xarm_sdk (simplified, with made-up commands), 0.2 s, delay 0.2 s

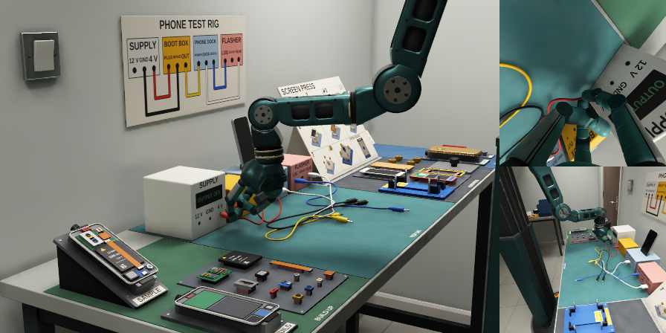R 455 163 35, 56 4 -83, 82 6 56, 16, tips 0 29 107, 6 4 151, -10 6 153. Base. Camera -382 1265 454, 57 -79 -22, -81 -59 -1
arm.set_servo_cartesian([454.8, 162.7, 35.2, 145.8, 0.1, 94.1])
arm.set_gripper_position(90)
arm.move_thumb(0.0, 29.3, 106.9)
arm.move_index(6.4, 3.7, 150.6)
arm.move_middle(-10.2, 5.9, 153.1)
base.move(0.0, 0.0, 0.0)

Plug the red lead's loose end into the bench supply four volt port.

arm.set_servo_cartesian([465.0, 164.8, 39.4, 150.3, -0.1, 92.7])
arm.set_gripper_position(108)
arm.move_thumb(0.0, 29.3, 105.9)
arm.move_index(-12.7, -7.8, 135.3)
arm.move_middle(7.8, -4.1, 141.9)
